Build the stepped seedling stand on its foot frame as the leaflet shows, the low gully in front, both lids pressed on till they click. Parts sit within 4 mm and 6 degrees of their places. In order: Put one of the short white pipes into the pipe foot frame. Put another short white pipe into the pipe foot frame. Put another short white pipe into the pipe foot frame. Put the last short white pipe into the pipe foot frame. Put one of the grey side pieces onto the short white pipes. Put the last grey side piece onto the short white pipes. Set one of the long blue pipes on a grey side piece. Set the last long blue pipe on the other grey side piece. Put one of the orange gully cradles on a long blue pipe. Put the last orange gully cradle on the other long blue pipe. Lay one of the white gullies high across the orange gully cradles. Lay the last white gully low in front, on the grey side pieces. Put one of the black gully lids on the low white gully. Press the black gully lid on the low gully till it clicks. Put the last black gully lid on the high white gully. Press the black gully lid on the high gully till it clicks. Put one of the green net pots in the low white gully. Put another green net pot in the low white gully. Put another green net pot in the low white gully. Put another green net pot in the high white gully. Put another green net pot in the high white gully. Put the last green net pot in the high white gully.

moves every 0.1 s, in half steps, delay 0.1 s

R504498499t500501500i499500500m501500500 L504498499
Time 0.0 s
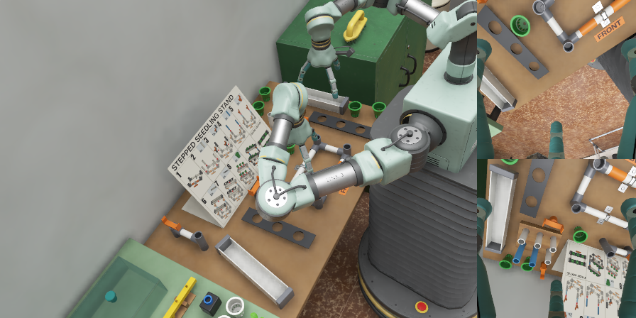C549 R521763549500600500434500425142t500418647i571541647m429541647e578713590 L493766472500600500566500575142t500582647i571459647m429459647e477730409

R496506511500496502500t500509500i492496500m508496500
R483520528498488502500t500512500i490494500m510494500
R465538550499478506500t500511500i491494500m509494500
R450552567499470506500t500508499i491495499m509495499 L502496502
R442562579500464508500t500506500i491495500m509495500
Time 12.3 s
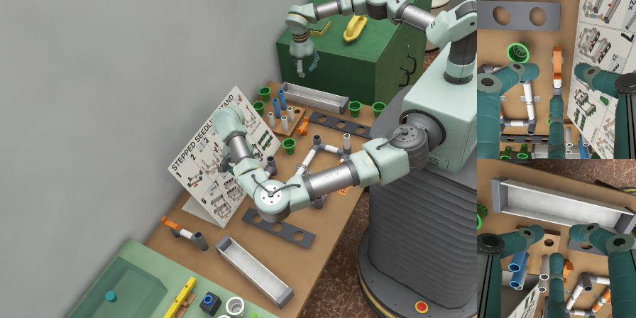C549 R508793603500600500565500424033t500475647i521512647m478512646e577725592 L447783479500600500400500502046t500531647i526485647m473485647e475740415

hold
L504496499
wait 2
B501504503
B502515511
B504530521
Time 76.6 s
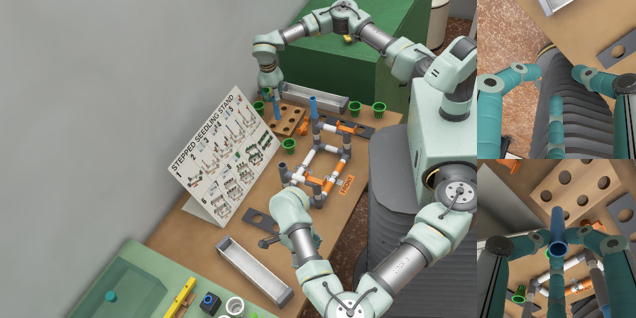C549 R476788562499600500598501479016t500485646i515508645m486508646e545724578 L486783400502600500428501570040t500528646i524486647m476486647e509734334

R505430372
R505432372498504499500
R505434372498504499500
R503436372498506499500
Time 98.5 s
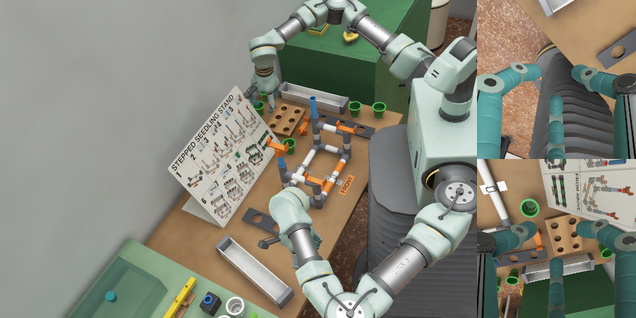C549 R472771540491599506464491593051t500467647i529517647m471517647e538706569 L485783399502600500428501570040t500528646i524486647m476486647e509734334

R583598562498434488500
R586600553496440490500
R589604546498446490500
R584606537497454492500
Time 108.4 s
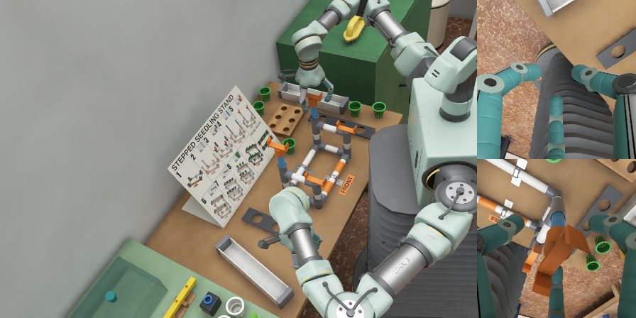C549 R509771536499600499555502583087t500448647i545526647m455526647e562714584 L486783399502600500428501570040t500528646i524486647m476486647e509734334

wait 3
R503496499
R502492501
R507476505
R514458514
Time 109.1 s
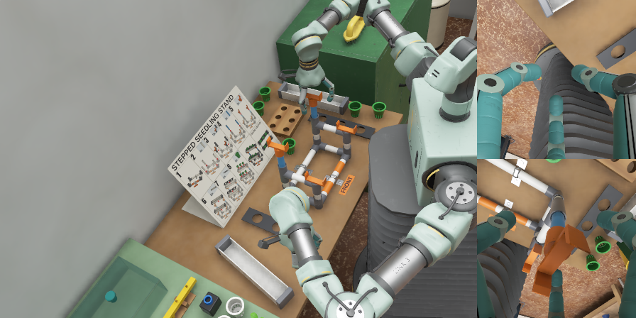C549 R509771536499600499555502583097t500443646i549528647m451528647e562714584 L486783399502600500428501570040t500528646i524486647m476486647e509734334

R526442532
R534436553
R538448576
R537468593
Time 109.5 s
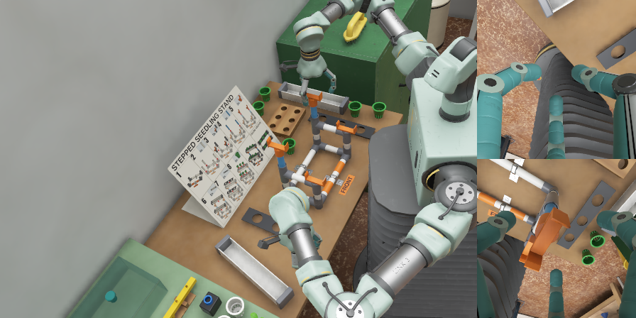C549 R512763540499600499555502583097t500443646i549528647m451528647e567712586 L485783399502600500428501570040t500528646i524486647m476486647e509734334

R531502608
R523532618
R516558619
R508576616503498499500
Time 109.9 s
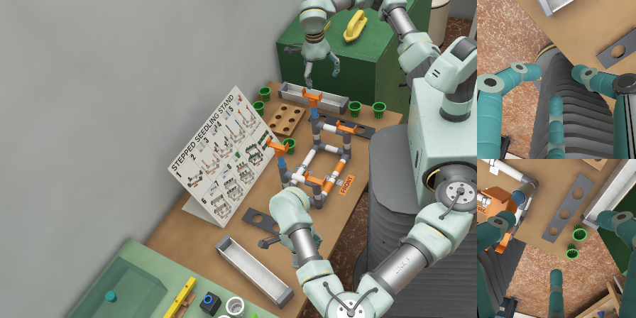C549 R517761557499600498555502583098t500443646i549528647m451528647e579717589 L486783399502600500428501570040t500528646i524486647m476486647e509734334

R504590610
R501598602
R499604597503500499500
R495606591
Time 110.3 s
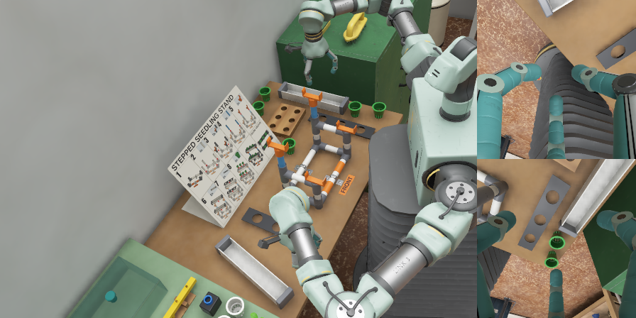C549 R517776575500600498554502584098t500443646i549528647m451528647e586725591 L486783400502600500428501570040t500528646i524486647m476486647e509734334

R492610588
R492612583502498501500
R491610574
R492604566
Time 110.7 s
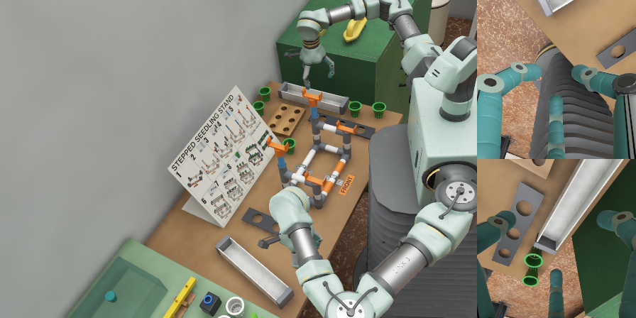C549 R516794590500600499555501584098t500443646i549528647m451528647e586730592 L486783400502600500428501570040t500528646i524486647m476486647e509734334

R493592549502500501500
R496576535
R498548516
R500522506
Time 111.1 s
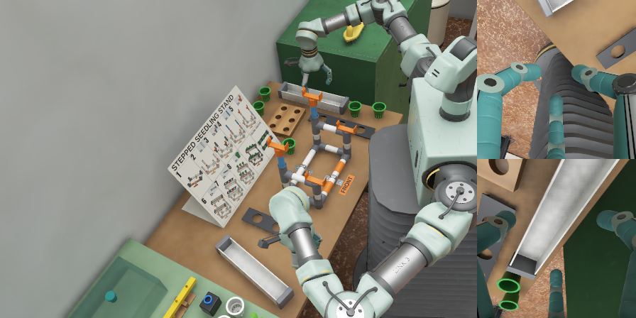C549 R514811600501600499554500584098t500443646i549528647m451528647e582732591 L486783400502600500428501570040t500528646i524486647m476486647e509734334

hold
R503498499
hold
hold
R502508496502500501500
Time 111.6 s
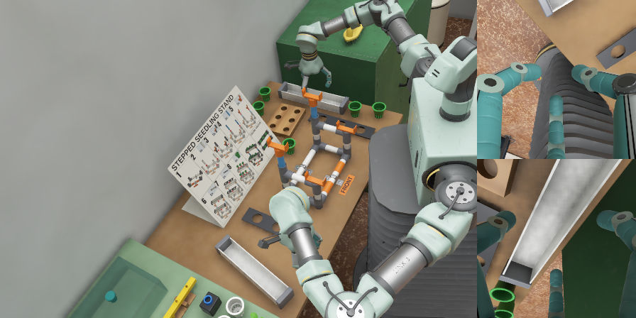C549 R514814601500600499554500584098t500443646i549528647m451528647e581733591 L486783400502600500428501570040t500528646i524486647m476486647e509734334

R500522496
R500538496
R501544498
R501544498
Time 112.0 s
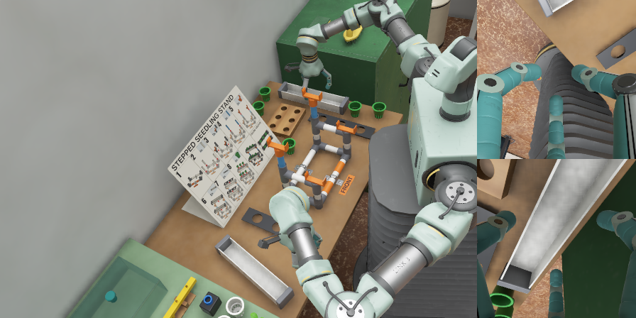C549 R514817601500600500554500584098t500443646i549528647m451528647e580734591 L486783400502600500428501570040t500528646i524486647m476486647e509734334

R501538498
R501524498
hold
hold
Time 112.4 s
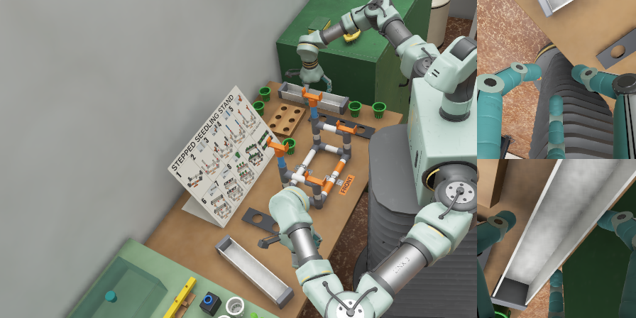C549 R514824601500600500554500584098t500443646i549528647m451528647e578736591 L485783400502600500428501570040t500528646i524486647m476486647e509734334

hold
R503496497
hold
hold
Rt500511500i493496500m508496500
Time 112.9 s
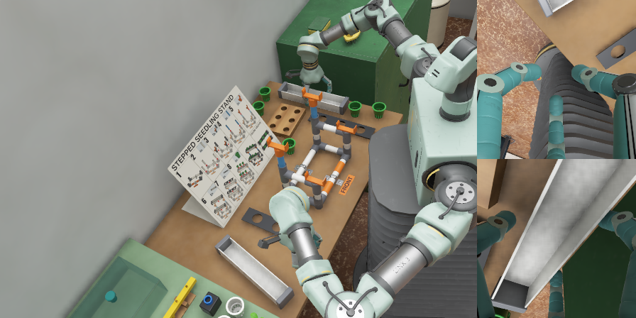C549 R514825601500600500554500584098t500443646i549528647m451528647e578736591 L486783400502600500428501570040t500528646i524486647m476486647e509734334

Rt500507502i495497501m506497501
Rt500506502i495497501m506497501
Rt500505501i496498501m505498501
Rt500508501i495497501m505497501
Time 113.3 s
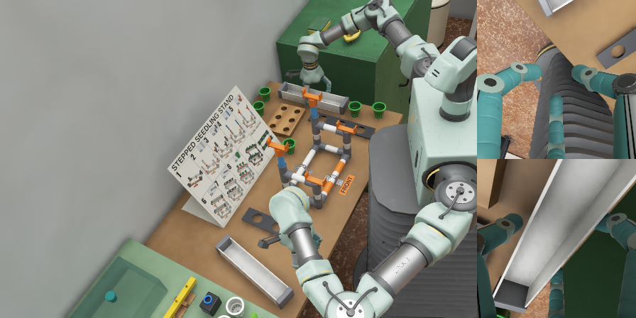C549 R514825601500600500554500584084t500450648i544526647m456525648e578736591 L486783400502600500428501570040t500528646i524486647m476486647e509734334

Rt500508500m505497500
Rt500508500i495497500m505496500
Rt500509500i495496501m506495500
Ri495496500
Ri496496500m505495500
Ri497496500m504495500
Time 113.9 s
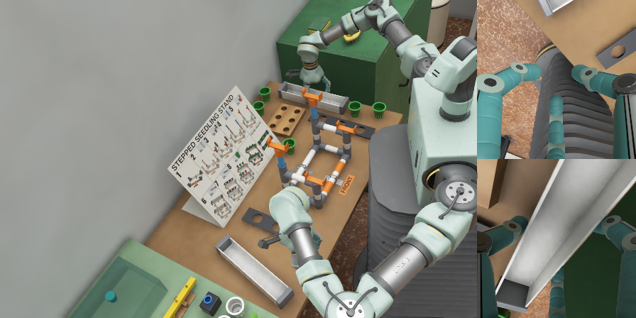C549 R514825601500600500554500584076t500457649i540525649m460525649e578736591 L486783400502600500428501570040t500528646i524486647m476486647e509734334

Rt500507499
Rm503495500
hold
R501482498
R501456498
R502420496
R502388490500502500500e523470501
R504366484500504500500
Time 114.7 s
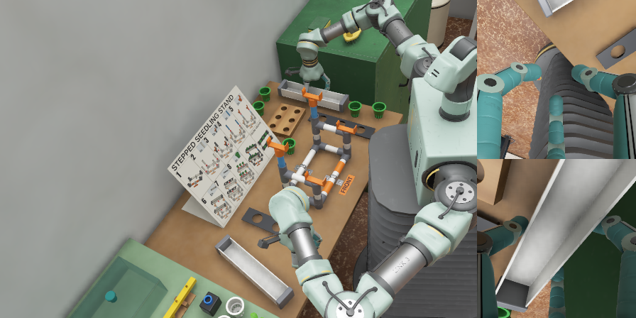C549 R514820601500600500554500584076t500457649i540525649m460525649e579735591 L485783400502600500428502570040t500528646i524486647m476486647e509734334

R505354476500508500500
R509352469500512500500
R510352461500516500500
R511354453500522500500
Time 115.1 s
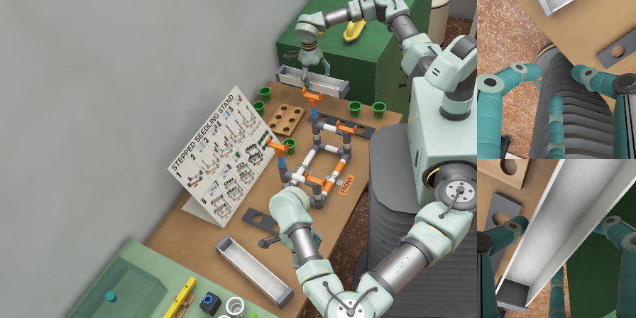C549 R515798598500600500557500582076t500457649i540525649m460525649e585730592 L486783400502600500428501570040t500528646i524486647m476486647e509734334

R513356443501526498500
R514362430501530498500
R511368420501534498500e485456494
R510376409500540500500e480448492
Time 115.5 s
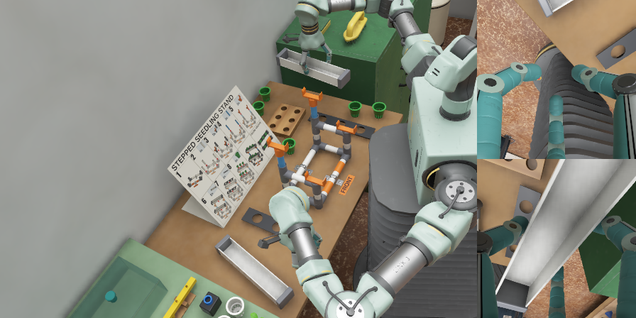C549 R516775590500600501567500574076t500457649i540525649m460525649e586726592 L486783400502600500428502570040t500528646i524486647m476486647e509734334

R509382400500546500500e474444489
R506390392500550500500
R502400384498554499500
R496412377498558499500
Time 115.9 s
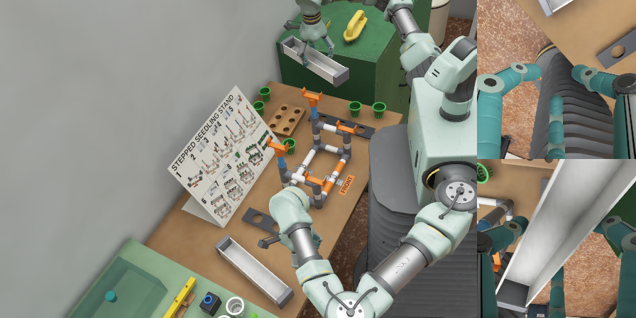C549 R518755575499600501583500555076t500457649i540525649m460525649e583718590 L486783400502600500428501570040t500528646i524486647m476486647e509734334

R489422370498562499500
R480436364500564500500
R473448361500568500500
R463460359500570500500
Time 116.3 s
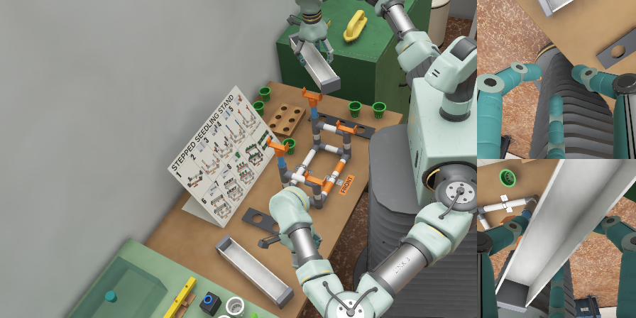C549 R516742554500600501597500525076t500457649i540525649m460525649e573709586 L486783400502600500428501570040t500528646i524486647m476486647e509734334

R454474360498572499500
R447488361497570501500
R439504365497570501500
R437520375499566502500
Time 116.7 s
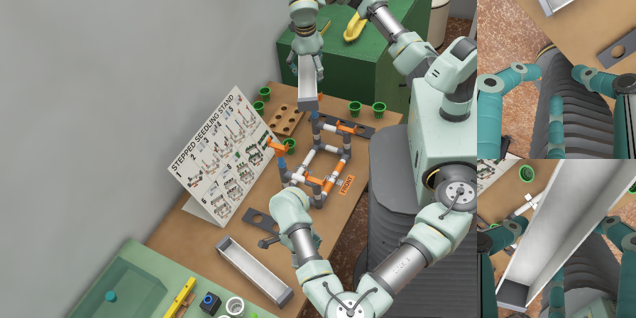C549 R509738531500600501599500485076t500457649i540525649m460525649e555703578 L485783399502600500428501570040t500528646i524486647m476486647e509734334

R437538390500560500500
R448552416499548502500
R466560445499532502500
R482552471499518502500
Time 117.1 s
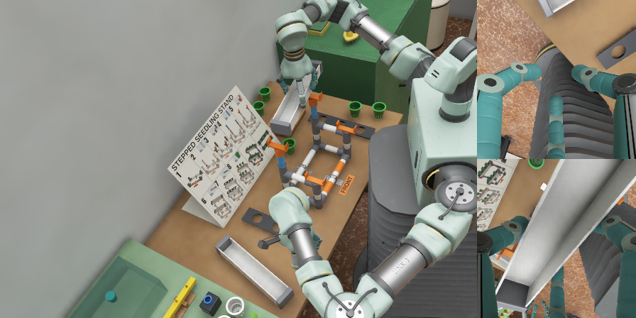C549 R499743512501600501588500453076t500457649i540525649m460525649e536705567 L485783399502600500428501570040t500528646i524486647m476486647e509734334

hold
hold
hold
hold
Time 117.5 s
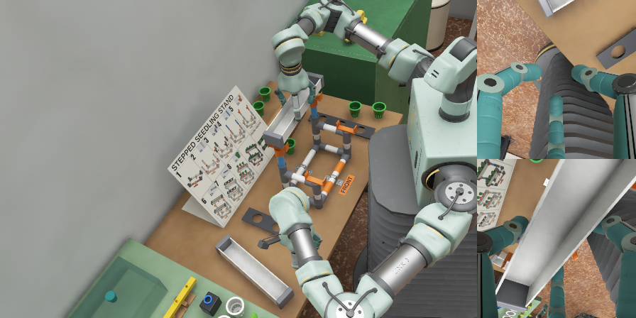C549 R496750508500600501584500446076t500457649i540525649m460525649e532710565 L485783399502600500428501570040t500528646i524486647m476486647e509734334

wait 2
R504498502
hold
R504498502
hold
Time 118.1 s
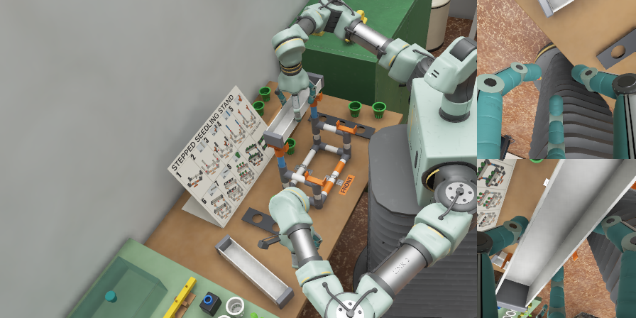C549 R496750509500600501584500446076t500457649i540525649m460525649e532710565 L485783399502600500428501570040t500528646i524486647m476486647e509734334

hold
R499500502
R498502504497500501500
R498508504
R501512503
R502516501500500500500
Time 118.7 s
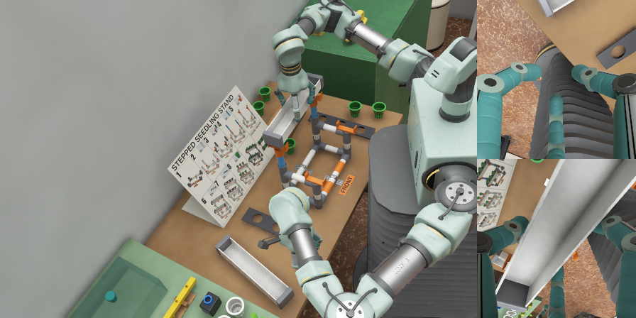C549 R496751509500600500584500446076t500457649i540525649m460525649e533711566 L485783399502600500428501570040t500528646i524486647m476486647e509734334

R502520501
R502524501
R503528499
R504526500
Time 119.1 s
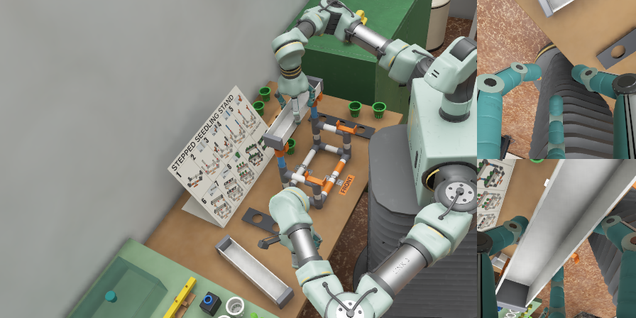C549 R495754509500600500584500446076t500457649i540525649m460525649e532713566 L485783399502600500428501570040t500528646i524486647m476486647e509734334

R503522499
hold
hold
hold
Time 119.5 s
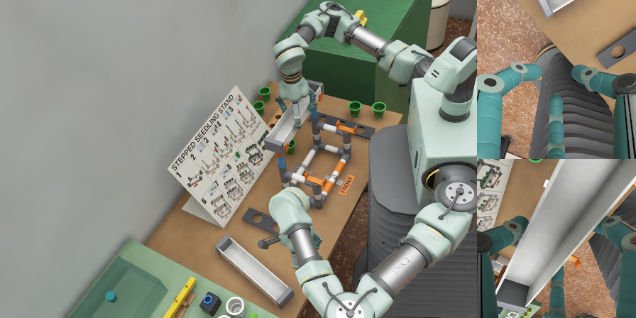C549 R496759509500600500584500446076t500457649i540525649m460525649e532716567 L485783399502600500428501570040t500528646i524486647m476486647e509734334

hold
R504498502t500503500i499498500m502497500 L499498480500506500500t500509500i507495500m492496500
R504498500t500501500i499500500m500500501 L496498457499512502500t500517500i514491500m485492500
Rt500498500i501501500m499501500 L491498432501518503500t500524500i521488500m479488500
R505492498t500497500i503501500m497501500 L489498416501522503500t500522500i520489500m480489500
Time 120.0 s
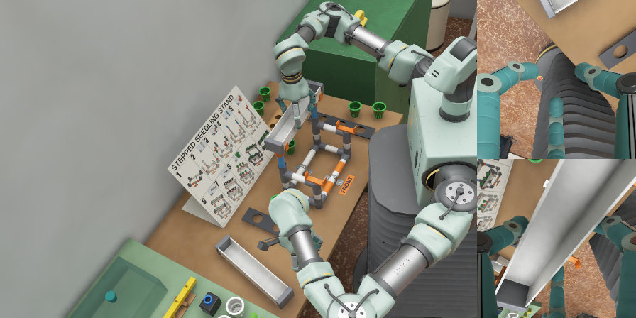C549 R496759509500600500584500446076t500456649i540525649m459525649e532716567 L485783397502600500430501572053t500535647i529483647m471483647e510734332

R505474498t500496499i505502500m496502499 L489498411501522503500
R504450500t500490498i508503499m493503499 L489498416499522502500i507496499
R502424501t500487497i511505498m490505498 L494496441
R501412503t500491498i507503498m494502498 L498496469499508502500
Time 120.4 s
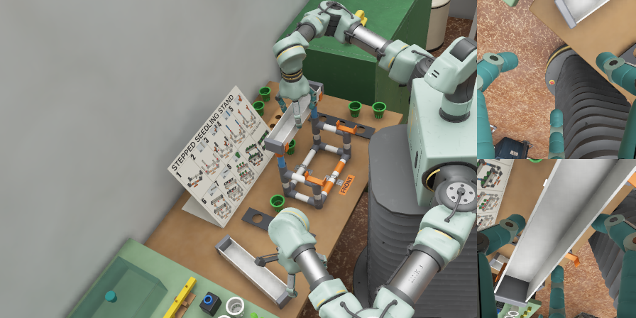C549 R496756509500600500584500446086t500451649i544527649m456527649e532714567 L483783383501600500439500580096t500557647i548472647m452472647e519733323

R499430502t500497499i502500498m498500498
R499458502i498498499
hold
Rt500501500
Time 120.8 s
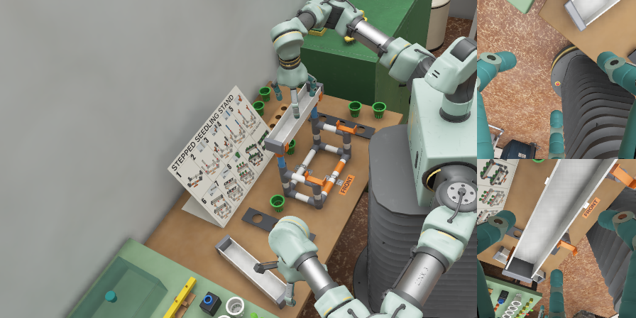C549 R496744509500600500584500446098t500443647i550529647m451529647e533706565 L483783379500600500442500582098t500557647i549472646m451472647e522732321

hold
R504498502
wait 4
L501498503
hold
hold
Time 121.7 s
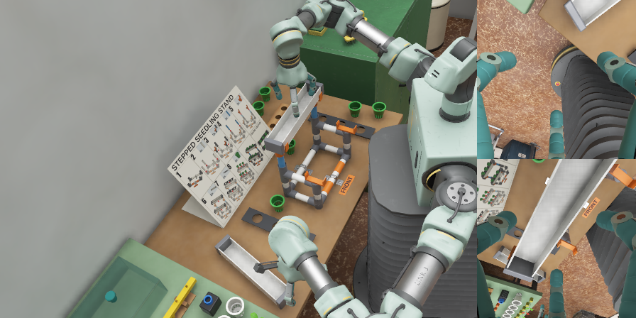C549 R496744509500600500584500446096t500444647i549528647m451528647e533706565 L483783379500600500442500582098t500557647i549472646m451472647e522732321

hold
L504496502
B499501493
B497503482
B495506468
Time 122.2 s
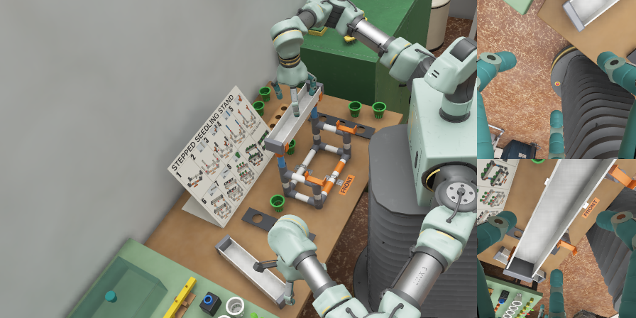C549 R496744510500600500584500445096t500444647i549528647m451528647e534706565 L482783380500600500443500582098t500557647i549472646m451472647e521732322

B493509455
B492511444
B490513435
B489514428
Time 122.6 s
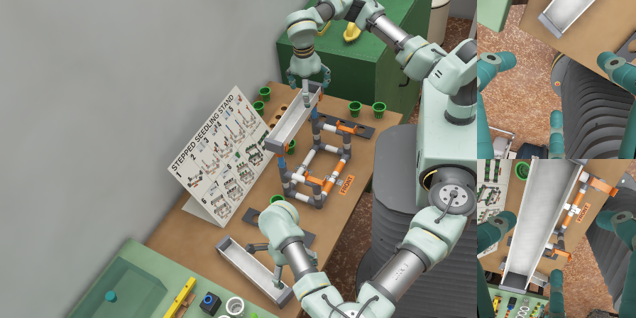C549 R509744519500600500575500434096t500444647i549528647m451528647e551706568 L477783392500600500455500589098t500557647i549472646m451472647e509732328

B489515423
L502498500 B489516420
B488516420
B488515423
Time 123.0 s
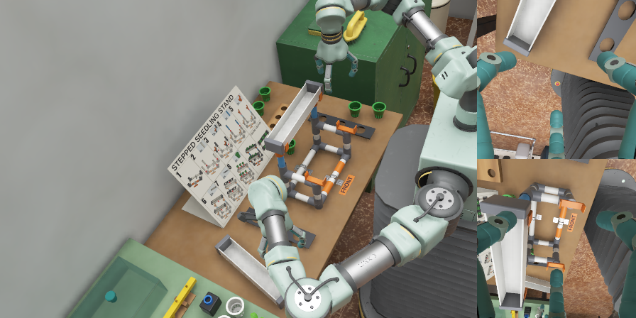C549 R531744529500600500559500419096t500444647i549528647m451528647e582706568 L471783413500600500476500597098t500557647i549472646m451472647e489732342

B490514429
B491513436
B492511445
B493508456
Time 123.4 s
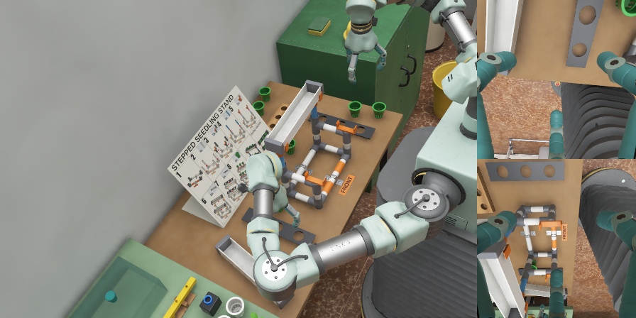C549 R552744534500600500542500409096t500444647i549528647m451528647e611706561 L471783432500600500495500600098t500557647i549472646m451472647e473732360

B495506468
B497503482
hold
hold
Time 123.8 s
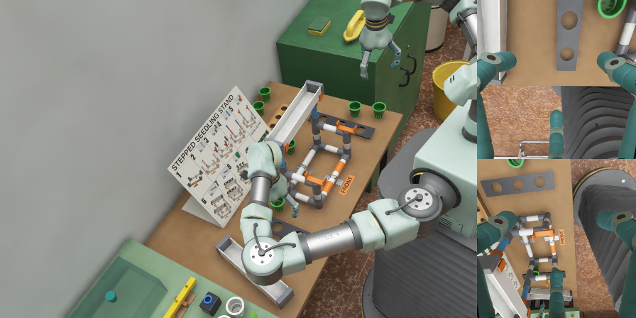C549 R561744535500600500534500406096t500444647i549528647m451528647e624706556 L471783440500600500504500600098t500557647i549472646m451472647e467732370

hold
hold
hold
R493518506500508500500 L488508485500512500500
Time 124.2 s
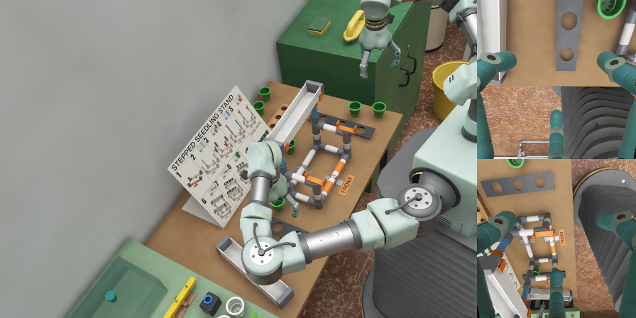C549 R560744535500600500535500406096t500444647i549528647m451528647e624706556 L471783440500600500503500600098t500557647i549472646m451472647e467732370

R483542515500518500500 L473522470500524500500
R469572525500528500500 L457536454500534500500
R463590531500534500500 L446542446500540500500
R455604535500540500500 L443546443500544500500
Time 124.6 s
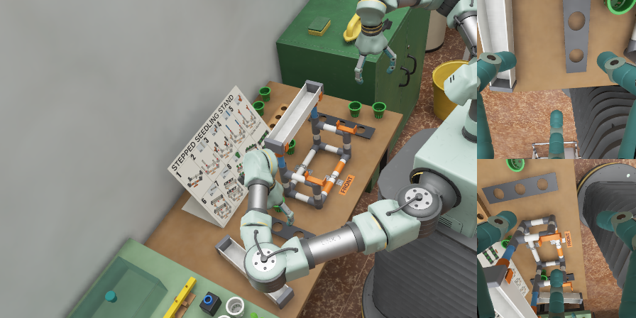C549 R557751538500600500525500403096t500444647i549528647m451528647e622710557 L467787435500600500516500599098t500557647i549472646m451472647e468733366

R454610537500542500500 L443548441500546500500
R453614539501544502500 L445548440501546502500
R453616539501544502500 L443548441501546502500
R453618539501546502500 L445550440501546502500
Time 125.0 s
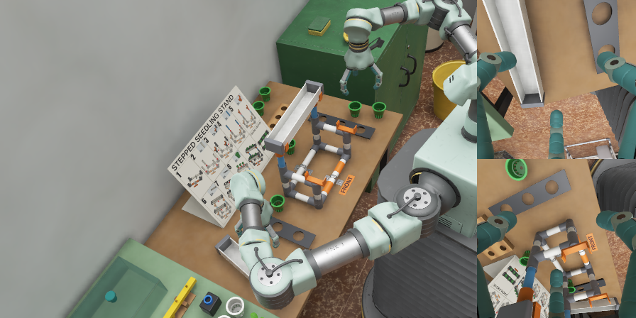C549 R549770544500600499501499400096t500444647i549528647m451528647e617722559 L457795425500600500541500591098t500557647i549472646m451472647e472735357

R453618539500544500500 L445554442500546500500
R453618539502544499500 L446556444500544500500
R454618539502544501500 L446560446500542500500
R454618539502544501500 L458558457501534502500
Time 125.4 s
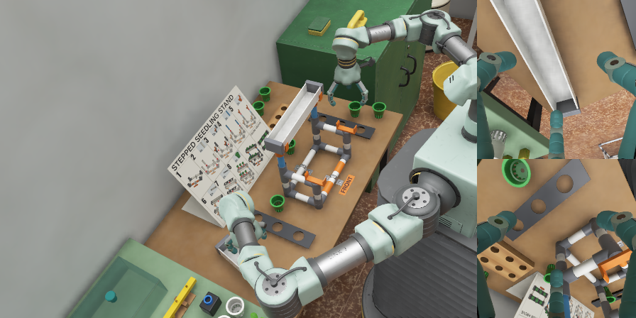C549 R540789550501600499476500403096t500444647i549528647m451528647e611735558 L448805416501600500563499578098t500557647i549472646m451472647e474737351

R456616538501542502500 L471554468501524502500
R460612535501538502500 L487536483501514502500
R465604530501534502500
R473590522501526502500 L501504498
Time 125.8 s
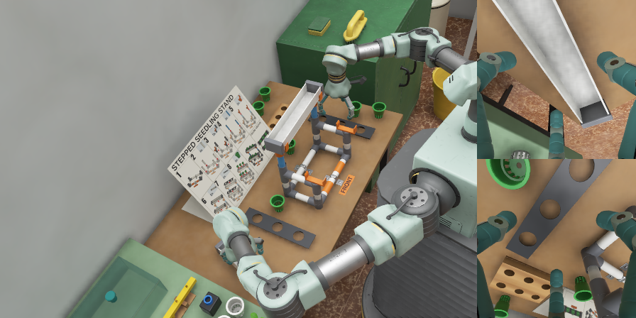C549 R533809556500600500454500411096t500444647i549528647m451528647e604748556 L442813411500600500573500568098t500557647i549472646m451472647e475739350

R482574517502518501500
R492546508 L502496499
R499522502
R502504501500502500500
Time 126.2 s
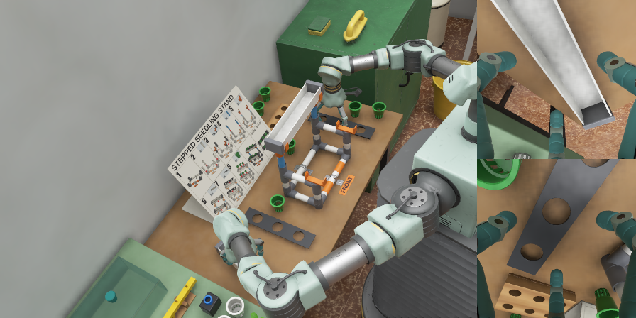C549 R529820559500600500445500416096t500444647i549528647m451528647e600756552 L442814411500600500573500568098t500557647i549472646m451472647e475739349

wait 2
R502498499
hold
L502504501
L503516505
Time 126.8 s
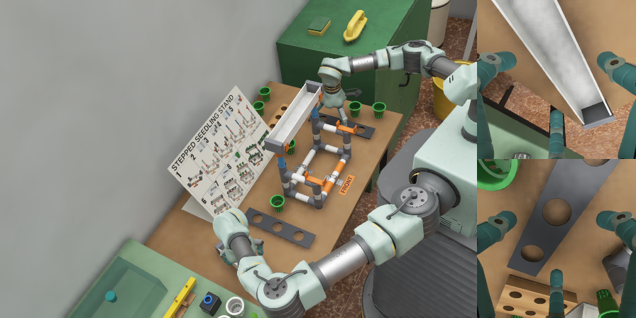C549 R529821559500600500445500417096t500444647i549528647m451528647e599756552 L442814411500600500573500568098t500557647i549472646m451472647e475739349

L503530505498500501500
L503542503
L504546501
L504544501
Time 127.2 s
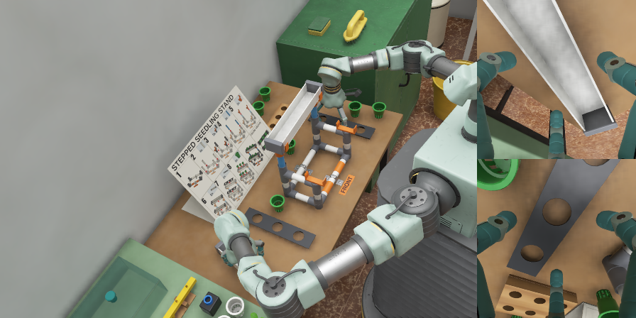C549 R529821559500600500445500417096t500444647i549528647m451528647e599757552 L442818411500600500573500568098t500557647i549472646m451472647e475741351

L504532499
hold
hold
hold
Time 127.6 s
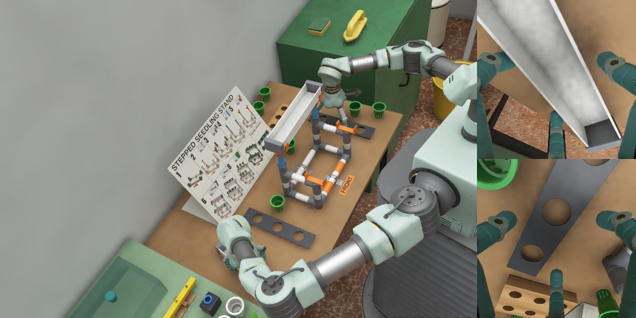C549 R529821559500600500445500417096t500444647i549528647m451528647e599757552 L442824411500600499573500568098t500557647i549472646m451472647e474743352

hold
Lt500488500i493504500m507504500
Lt500493501i495502501m505503501
Lt500493501i496502501m505503501
Lt500495501i497502501m504502501
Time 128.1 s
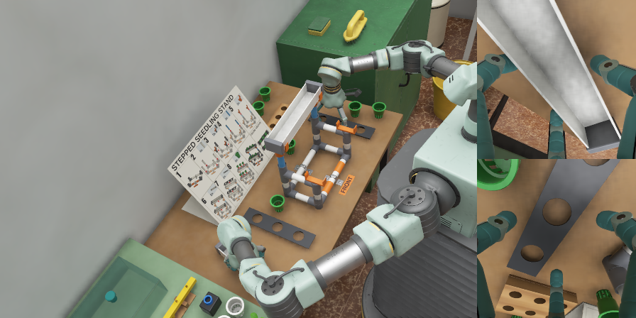C549 R529821559500600500445500417096t500444647i549528647m451528647e599756552 L442825411500600500573500568086t500549647i545474647m455474647e474743352

Lt500494501i496502501m505503501
Lt500493501i496503501m505503501
Lt500493501i495503501m505503501
Lt500493500m506504500
Lt500491500i495504500
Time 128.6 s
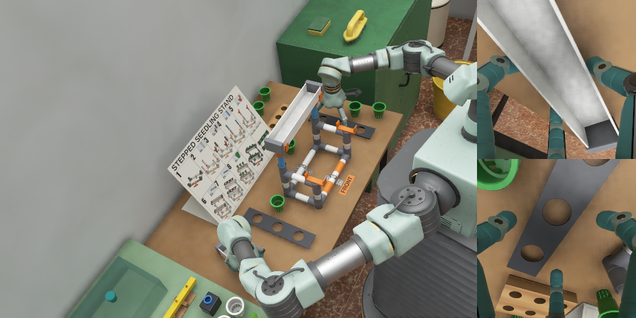C549 R529821559500600500445500417096t500444647i549528647m451528647e599756552 L442824411500600500573500568077t500544649i541476648m460476649e474743352

L502498499i496504500m504504500
Li497504500m503504500
Lt500493499
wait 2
L504472501
L509442502
L519406503500504500500
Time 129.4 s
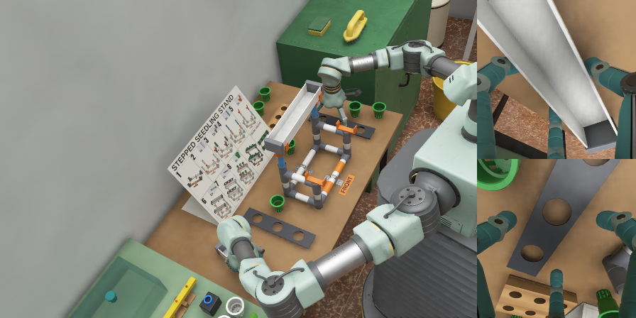C549 R529821559500600500445500417096t500444647i549528647m451528647e599757552 L442824411500600499573500568076t500543649i541475649m460475649e474743352

L535386505500508500500
L556376508500514500500
L573378512500518500500
L591386517500524500500
